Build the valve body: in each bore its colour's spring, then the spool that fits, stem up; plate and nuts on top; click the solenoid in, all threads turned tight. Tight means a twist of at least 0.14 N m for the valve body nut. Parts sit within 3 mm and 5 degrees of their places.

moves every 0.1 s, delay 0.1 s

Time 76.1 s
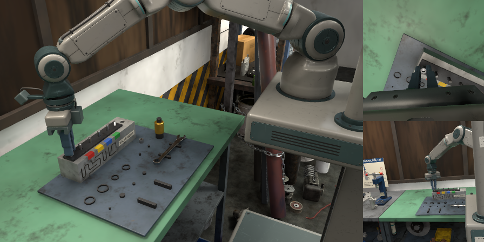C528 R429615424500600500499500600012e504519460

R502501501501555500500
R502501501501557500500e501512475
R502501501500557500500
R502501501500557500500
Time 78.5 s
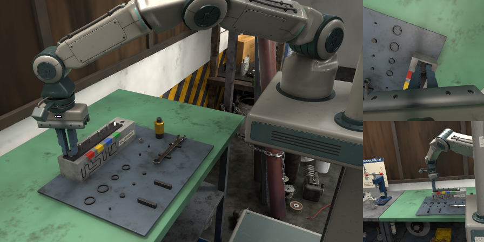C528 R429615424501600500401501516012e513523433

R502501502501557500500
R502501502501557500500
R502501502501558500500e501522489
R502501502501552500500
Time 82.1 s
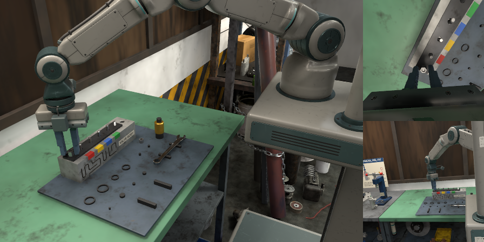C528 R429615425500600500595500531022e506518453

R502500501499443500500
R501501501499443500500
R502501501499443500500
R502501501499443501500
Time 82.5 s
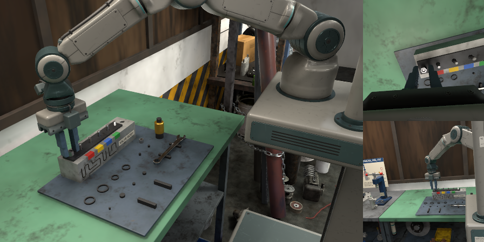C528 R429615424501600500550500587022e505519457

R502500502499457501500
R502500502500480500500
R501500501500495500500
hold
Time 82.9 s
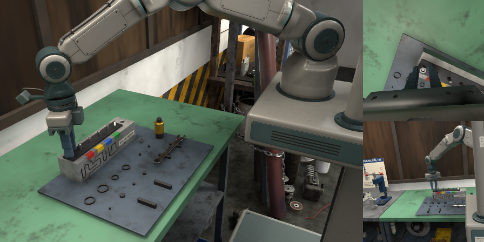C528 R429615425501600500492500600022e504520461

R502500501500500500478
hold
hold
hold
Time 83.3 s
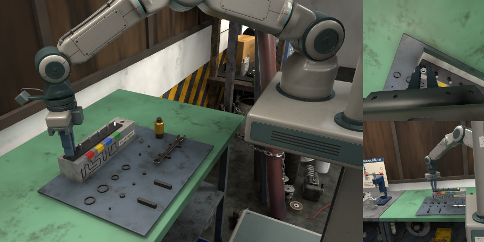C528 R429615424500600500492500600012e504520461

R502500501500501500500
R502500501500515500500
R502500501500537500500
R502500501500552500500
R502501501501557500500
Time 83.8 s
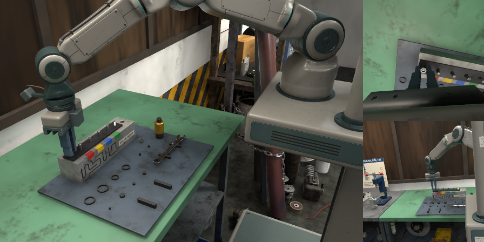C528 R429615424500600500526500596012e504519460

R502501501501557500500
R502501501501557500500e501513475
R502501501501557500500
R502501501501557500500
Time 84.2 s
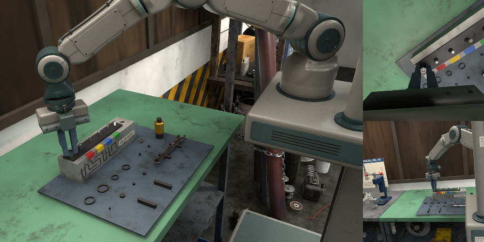C528 R429615424500600500589500545012e506518455

R502501501501557500500
R502501501501557500500
R502501501500558500500
R502501501500558500500
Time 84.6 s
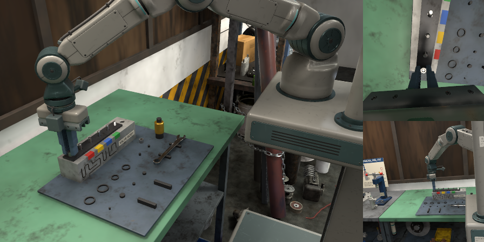C528 R429615424500600500593500464012e508518449

R502501501500557500500
R502501501500557500500
R501501501501557500500
R501501501501557499500e502521481
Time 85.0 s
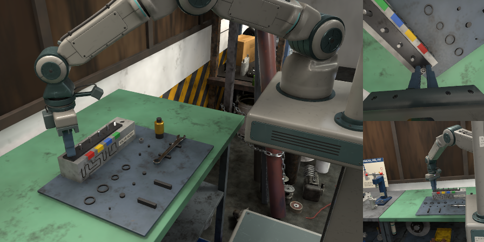C528 R429615424500600500535500406012e509518445

R501501501500557500500
R502501501500558500500
R502501501501558500500
R502501501501557500500
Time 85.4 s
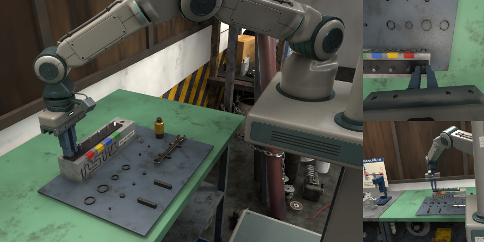C528 R429615424500600499454500411012e510520440

R502501501501557500500
R502501501501557500500
R502501501501557500500e501521485
R502501501500557500500
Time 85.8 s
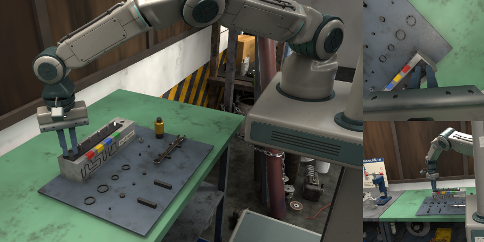C528 R429615424501600500403500474012e512522435

R502501501500558500500
R502501501501558500500
R502501501501557500500
R502501501501557500500
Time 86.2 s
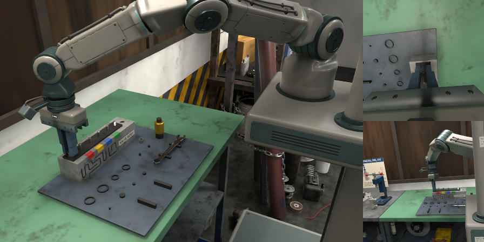C528 R429615424501600500423501563012e513525430

R502501501501557500500e500522489
R502501501501557500500
R502501501501543500500
R502501501500521500500
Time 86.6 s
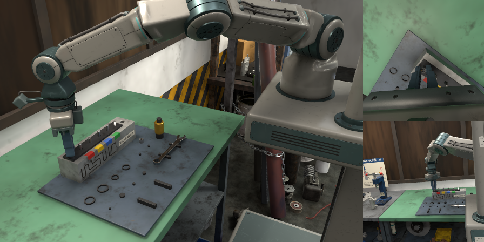C528 R429615424501600500488500599012e514528427

hold
hold
R502501501500499500510
hold
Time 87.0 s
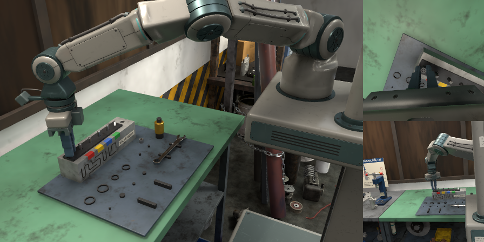C528 R429615424501600500493500600012e514528427

hold
R501500503
R501500503500495501500
R501500502500475500500
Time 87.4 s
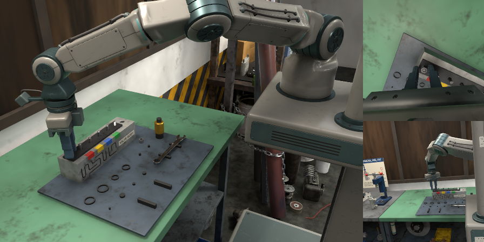C528 R429616424500600500490500599022e515528427

R501500501499454500500
R501500502499444500500
R502500502499443500500e495509504
R502500501499443500500
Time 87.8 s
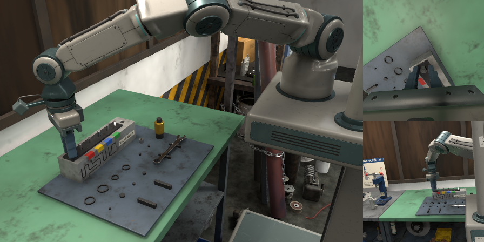C528 R429616424500600500433500574022e514526429

R501500501499443500500
R501500502499442500500
R501500502499442500500
R501500502500443500500
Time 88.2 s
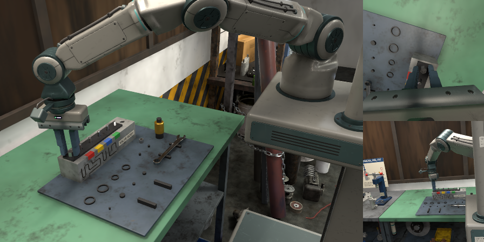C528 R429616424501600500400501499022e513524433

R502500501500443500500
R502500501499443500500
R502500501499443500500
R501500502499443500500e494512504
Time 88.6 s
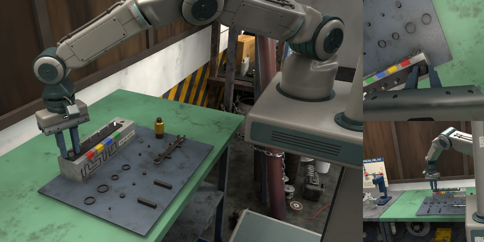C528 R429615424500600500433500426022e511521437

R502501501499442500500
R502501501499442500500
R501500502500443500500
R501499502500443500500
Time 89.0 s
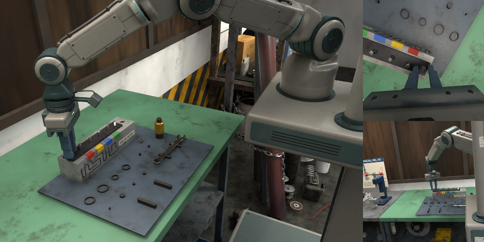C528 R429616424500600500511500401022e510520441

R502500501499443500500
R502501502499443500500
R502501502499443500500
R501501501499443500500
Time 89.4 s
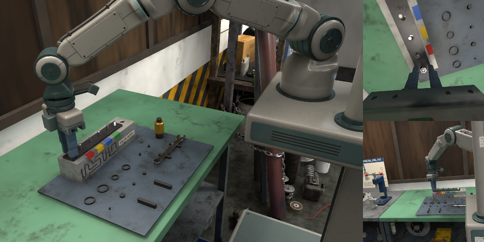C528 R429615424500600500581500442022e508519447

R501500501499443500500e494516500
R502500502500443500500
R502500501500442500500
R502501501499442500500
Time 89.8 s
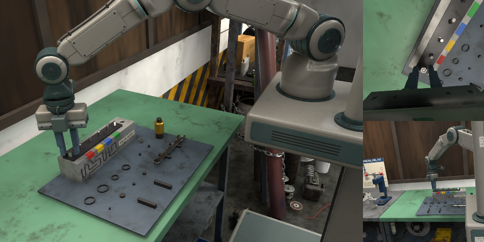C528 R429615424501600500595499531022e507519452

R501501502499443500500
R502501501499443500500
R502500501499443500500
R502500502499443500500
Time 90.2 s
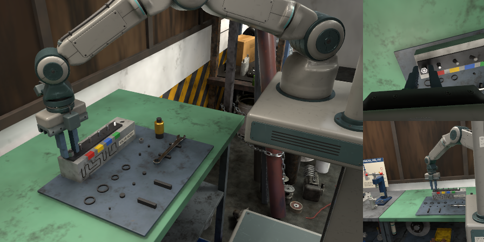C528 R429615424501600500549500587022e505519456

R501500502499448501500
R501500501499468501500
hold
hold
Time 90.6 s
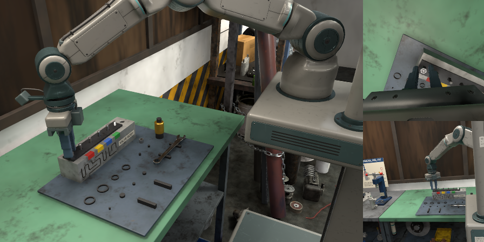C528 R429615424500600500492500600022e504520461

R502501501500500500478
hold
hold
hold
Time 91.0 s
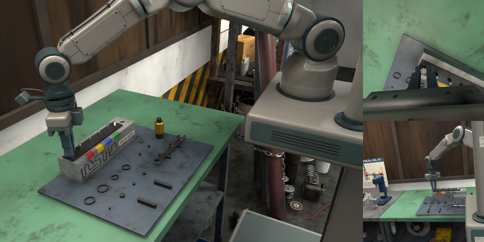C528 R429615424500600500492500600012e504520461

hold
R502501501500514500500
R502501501500535500500
R502501501500550500500
R502501501500554500500
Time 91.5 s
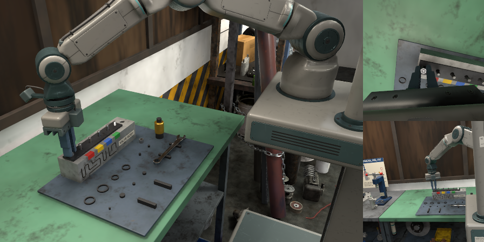C528 R429615424500600500525500597012e504520459

R502501500501554500500
R502501500501554499500
R502501500500554500500e500514476
R502501500500554500500
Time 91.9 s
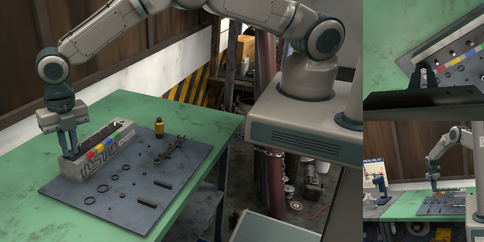C528 R429615425500600500591500542012e506519453

R502501500501554500500
R501501500501554500500
R501501500500554500500
R501501500500555500500
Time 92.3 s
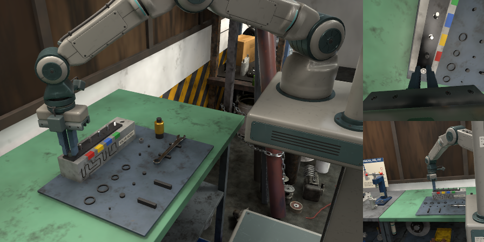C528 R429615425500600500597500474012e507518450

R501501500500555500500
R501501500501554500500
R501501500501554500500
R500501500500554501500
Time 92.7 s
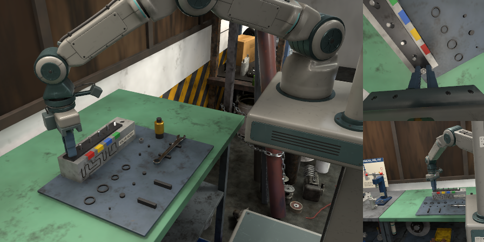C528 R430615424501600500540500408012e509519444

R500501500500554501500
R500501501501554501500e501519481
R500501501501554500500
R500501501501554500500
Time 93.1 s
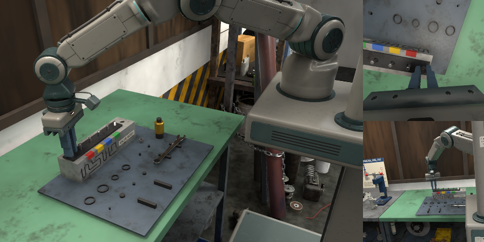C528 R430616424501600500472500404012e510520440

R501501501501555501500
R501501501501555501500
R501501501501554501500
R501501502500554500500
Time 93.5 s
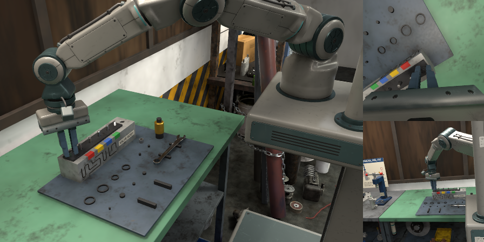C528 R429616424501600500412500453012e511522436

R501501502500554500500e500521487
R501501502501554500500
R502501502501554500500
R502501502501555500500
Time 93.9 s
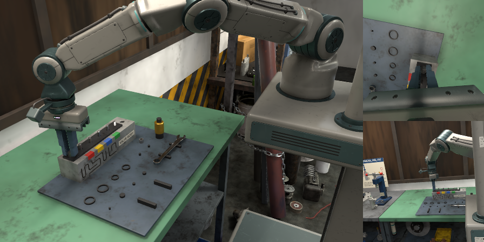C528 R429616424501600500404501529012e513524432

R502501502501555500500
R502501502501554500500
R502501502501544500500
R503501502501529500500
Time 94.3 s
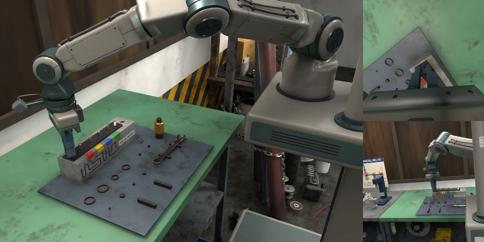C528 R429616424500600499453501588012e514526429

R503501502500519500500
R503501502500516500500
R503501502500515500500
R502501502500515500500
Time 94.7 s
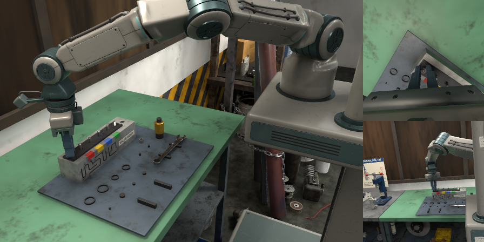C528 R429616424500600500478500598012e514527428

R503502503500516499500e499526490
R502502502500515499500e503539481
R502501501501509500500
hold
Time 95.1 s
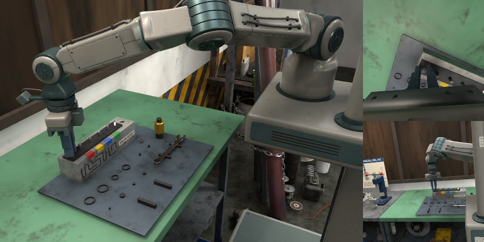C528 R429616424501600499498501600013e515532423

hold
R502501501500500500512
hold
hold
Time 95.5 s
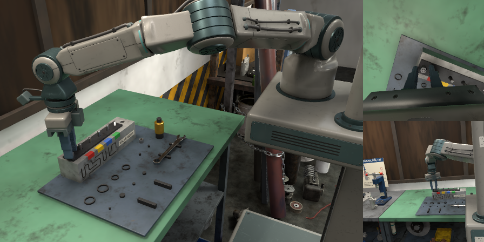C528 R429616424501600500499500600025e516534422

R501500502
R501498502500499500500
R503490504500495500500
R507483507500486500500e503497498
R513480514499471501500e506489495
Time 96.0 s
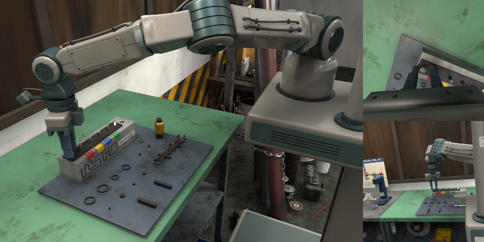C528 R430614425501600500496500600025e516533422

R518484520499457500500
R521487523500450500500
R521491524500448500500
R521493524500448500500
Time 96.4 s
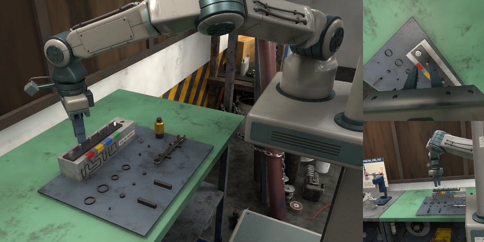C528 R436607432500600500444500583025e521522421

R521495524500448500500e505482505
R522497523500448500500e504483506
R522498523500448499500e504484508
R521499524500448499500e502484511
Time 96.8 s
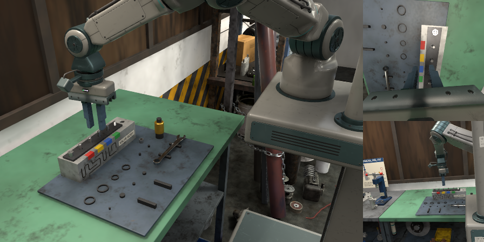C528 R445605441500600500402500522025e524509425

R521501524499448499500e502485513
R521503523499448500500
R521505523500448500500
R521506523500448500500
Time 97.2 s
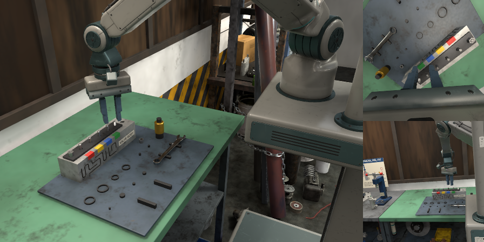C528 R454605450500600500414500449025e526499433

R522509523500448499500
R522514524499448499500e496494518
R521520523499449500500
R520529521500452500500
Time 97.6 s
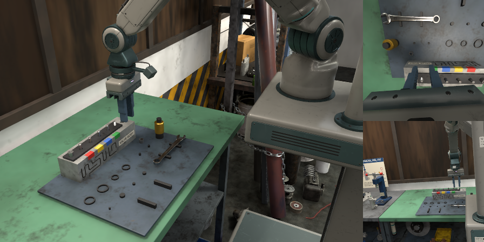C528 R462609460500600500473500404025e526491445

R517535518500459500500
R511533512500474499500
R505524506499488500500
R503513502
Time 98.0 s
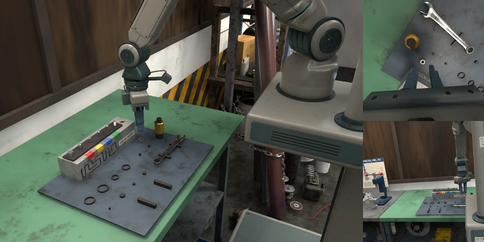C528 R469623467501600500531500405025e520494456

R502505501500500500500
R501501501
hold
R501501501
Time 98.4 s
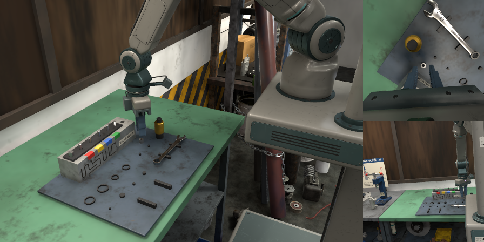C528 R469625467500600500532500405025e519494456

R501503501500503500500
R500507501500507500500
R500512501500511500500
R500515501500513500500
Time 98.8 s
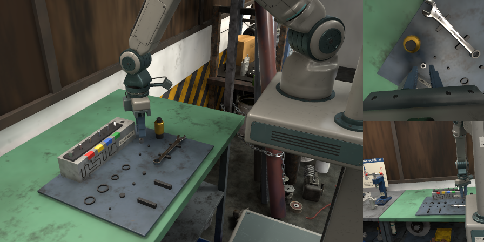C528 R469626467500600500528500404025e519495456

R500515501500509500500
R501512501
R501507501
hold
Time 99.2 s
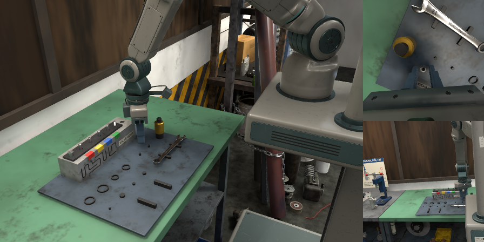C528 R469632467501600500515500401025e516500455

hold
R502500501500500500475
hold
R501501501
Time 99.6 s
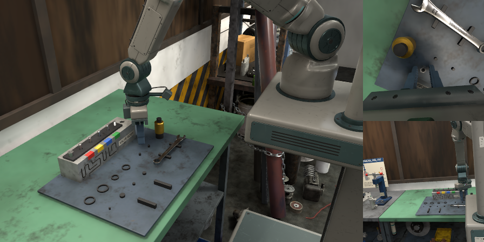C528 R469632467501600500516500401023e516500455

hold
hold
R501495502
R501484502499499501500
R499469501499494501500e514485487
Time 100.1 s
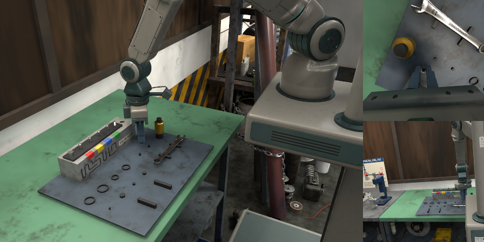C528 R469631467501600500516500401012e516499455

R497455501500486500500
R494451500500473499500
R492455500500461500500
R491465501500453500500
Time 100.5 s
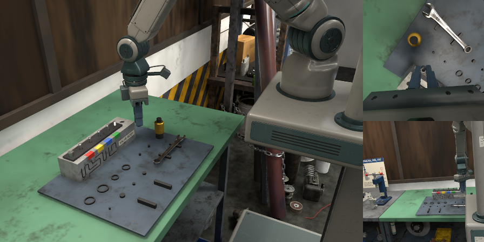C528 R467614467500600500536500407012e524489455

R491476500499450500500
R490485500499449500500e498501508
R490491501499450500500
R490495500500450500500
